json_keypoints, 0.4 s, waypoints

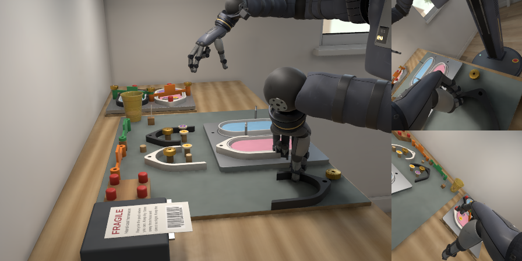R 519 -370 146, 0 1 -100, 97 26 0, 96, tips 15 -11 123, 24 104 125, 7 104 125, -10 40 66, -21 39 59. L 421 212 24, 1 0 -100, 47 88 1, 1, tips 15 -36 125, 23 -52 125, 6 -52 125, -10 -40 64, -21 -39 57. Base. Camera 682 869 360, -8 -94 -33, -99 10 -3
{"right": {"points": [518.8, -370.7, 266.0, 463.1, -385.2, 145.8, 575.1, -354.9, 146.2], "thumb": [15.0, -11.0, 123.4], "index": [23.5, 104.0, 124.8], "middle": [6.6, 104.3, 125.3], "ring": [-10.0, 40.1, 66.0], "little": [-21.5, 38.7, 59.3]}, "left": {"points": [420.0, 211.3, 144.0, 425.7, 221.2, 24.1, 415.7, 202.4, 23.9], "thumb": [15.1, -35.8, 124.9], "index": [23.2, -52.1, 125.2], "middle": [5.9, -52.1, 125.0], "ring": [-9.9, -40.0, 63.8], "little": [-20.9, -39.4, 57.2]}, "base": [0.0, 0.0, 0.000]}

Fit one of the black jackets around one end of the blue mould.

{"right": {"points": [519.0, -370.2, 265.1, 463.6, -385.8, 144.9, 575.3, -354.5, 145.4], "thumb": [15.1, -11.0, 123.4], "index": [23.5, 103.9, 124.8], "middle": [6.6, 104.5, 125.3], "ring": [-10.1, 40.4, 65.4], "little": [-21.6, 39.6, 58.6]}, "left": {"points": [420.5, 211.9, 184.0, 425.4, 220.6, 64.0, 416.0, 203.0, 64.0], "thumb": [16.7, -55.1, 117.8], "index": [21.8, -44.2, 121.8], "middle": [5.1, -43.1, 120.6], "ring": [-9.8, -39.9, 59.0], "little": [-20.7, -39.4, 54.5]}, "base": [-0.2, 0.0, 0.000]}
